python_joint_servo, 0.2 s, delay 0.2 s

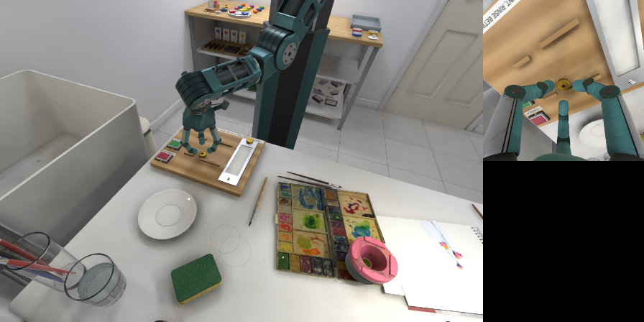R joints 59 31 58 -35 -110 -63, 253 -398 62, 0 0 -100, 100 -3 0, 36, tips 0 -26 152, 23 13 152, -23 13 152. Torso joints 718. Base. Camera 780 -392 539, -67 16 -72, 18 98 5
arm.servo_j([1.021, 0.547, 1.016, -0.614, -1.925, -1.103])
arm.gripper.move(0.036)
arm.move_thumb(0.000, -0.026, 0.152)
arm.move_index(0.023, 0.013, 0.152)
arm.move_middle(-0.023, 0.013, 0.152)
torso.move(0.718)
base.move(0.000, 0.000, 0.000)

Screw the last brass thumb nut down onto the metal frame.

arm.servo_j([1.026, 0.578, 0.870, -0.588, -1.831, -1.042])
